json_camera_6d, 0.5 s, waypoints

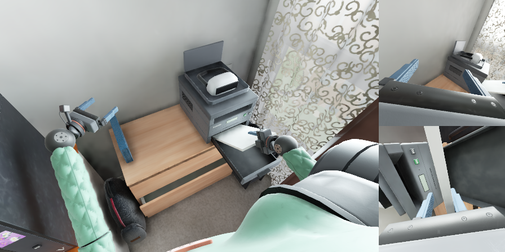R 317 58 969, -35 -12 93, 30 93 23, 40. L -354 -84 786, 41 -66 63, 91 33 -25, 110. Camera 959, 0 -63 -77
{"right": {"position": [0.317, 0.058, 0.969], "rotation": [0.888, -0.357, 0.290, 0.299, 0.927, 0.227], "gripper": 0.040}, "left": {"position": [-0.354, -0.084, 0.786], "rotation": [0.047, -0.676, -0.735, 0.909, 0.334, -0.249], "gripper": 0.110}}

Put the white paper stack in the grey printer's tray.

{"right": {"position": [0.321, 0.074, 0.978], "rotation": [0.888, -0.358, 0.289, 0.310, 0.930, 0.199], "gripper": 0.054}, "left": {"position": [-0.353, -0.084, 0.786], "rotation": [0.047, -0.676, -0.735, 0.909, 0.334, -0.249], "gripper": 0.110}}
